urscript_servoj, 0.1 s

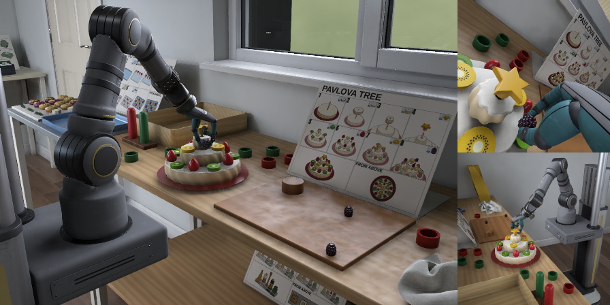R joints -13 18 20 108 -54 51 98, 483 154 121, 0 0 -100, 85 -53 0, 8, tips 13 25 104, 13 54 105, 6 38 54. Torso joints 468. Base. Camera -300 -832 515, 63 71 -32, 75 -66 -1
servoj([-0.2335, 0.3107, 0.3556, 1.8898, -0.9461, 0.8864, 1.7103])
rq_move(230)
set_thumb([0.013, 0.025, 0.104])
set_index([0.013, 0.054, 0.105])
set_middle([0.006, 0.038, 0.054])
set_torso([0.468])
set_base([0.000, 0.000, 0.0000])

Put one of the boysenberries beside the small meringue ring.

servoj([-0.2526, 0.3511, 0.3499, 1.8914, -0.9906, 0.8542, 1.7406])
rq_move(255)
set_thumb([0.014, 0.030, 0.103])
set_index([0.014, 0.049, 0.104])
set_base([0.000, 0.000, -0.0004])
